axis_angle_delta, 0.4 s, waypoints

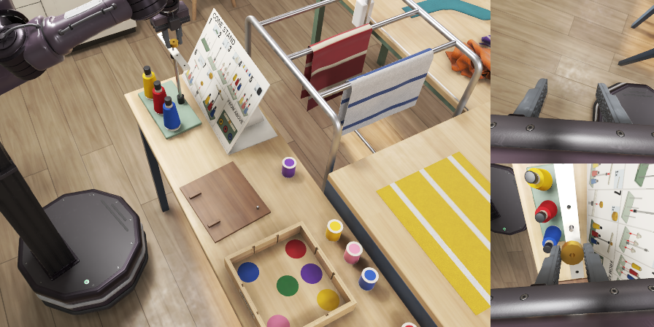R 524 -138 308, 1 0 -100, 97 -24 1, 29. L 228 478 133, 42 0 -91, 0 -100 0, 64. Base. Camera -126 -1197 1327, 39 44 -81, 74 -67 0

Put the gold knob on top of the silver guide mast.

right position: 0.1 0.3 -0.1; rotation: -0.08 -0.02 -1.00 0.2; gripper: 1.8
left position: 0.0 0.1 -0.1; rotation: 0.13 -0.99 -0.10 0.4
base: 0.0 0.0 0.0
